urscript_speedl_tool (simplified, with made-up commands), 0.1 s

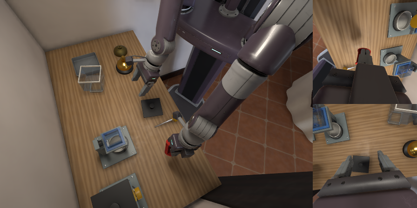R -38 573 371, -38 91 -16, -42 -2 91, 74. L 110 605 100, -18 97 -15, -97 -21 -14, 1. Base. Camera 757, 6 89 45, 100 -7 0

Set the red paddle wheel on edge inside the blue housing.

right: speedl(in_tool([0.000, 0.000, 0.000, 0.00, 0.00, 0.00]), a=5)
right: rq_move(55)
left: speedl(in_tool([0.056, 0.211, -0.050, -0.29, 0.57, 1.08]), a=5)
left: rq_move(247)
set_base([0.000, 0.000, 0.00])
